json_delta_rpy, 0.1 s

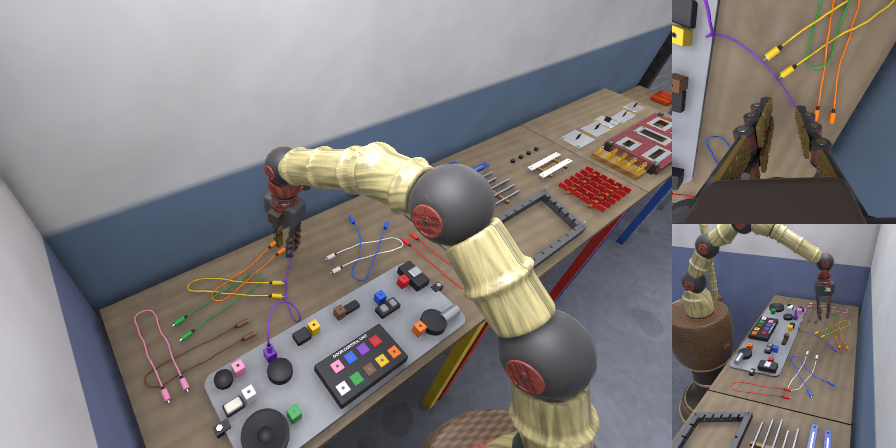R 708 229 988, 9 -1 -100, 81 59 7, 28. Base. Camera 31 411 1755, 64 -31 -70, -38 -92 6

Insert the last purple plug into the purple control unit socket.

{"arm": {"position": {"x": 15.3, "y": -6.2, "z": -20.0}, "rotation": {"roll": -1.1, "pitch": 0.6, "yaw": 6.5}}}
